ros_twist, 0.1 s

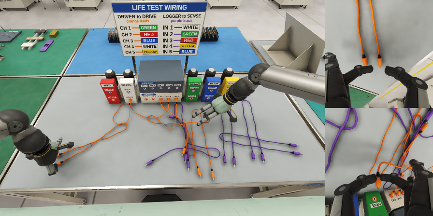R 534 -247 68, 2 40 -91, -42 83 36, 5, tips 0 -14 129, 23 77 145, 0 9 131, -23 78 145. L 340 462 37, 1 23 -97, -93 -34 -9, 23, tips 0 22 129, 23 -99 132, 0 -20 130, -23 -102 129. Base. Head -2 53. Camera 128 -2 696, 60 -2 -80, -3 -100 0

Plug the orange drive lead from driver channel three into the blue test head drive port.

right_twist: {linear: {x: 0.194, y: -0.090, z: -0.089}, angular: {x: 0.18, y: 0.02, z: -0.85}}
right_gripper: {position: 0.000}
right_thumb: {thumb_x: 0.000, thumb_y: 0.000, thumb_z: 0.000}
right_index: {index_x: 0.000, index_y: 0.000, index_z: 0.000}
right_middle: {middle_x: 0.000, middle_y: 0.000, middle_z: 0.000}
right_ring: {ring_x: 0.000, ring_y: 0.000, ring_z: 0.000}
left_twist: {linear: {x: -0.001, y: -0.005, z: 0.003}, angular: {x: 0.00, y: 0.00, z: 0.00}}
left_gripper: {position: 0.024}
left_thumb: {thumb_x: 0.000, thumb_y: 0.000, thumb_z: 0.000}
left_index: {index_x: 0.000, index_y: 0.000, index_z: 0.000}
left_middle: {middle_x: 0.000, middle_y: 0.000, middle_z: 0.000}
left_ring: {ring_x: 0.000, ring_y: 0.000, ring_z: 0.000}
cmd_vel: {linear: {x: 0.000, y: 0.000}, angular: {z: 0.00}}
head: {pan: 0.00, tilt: 0.00}
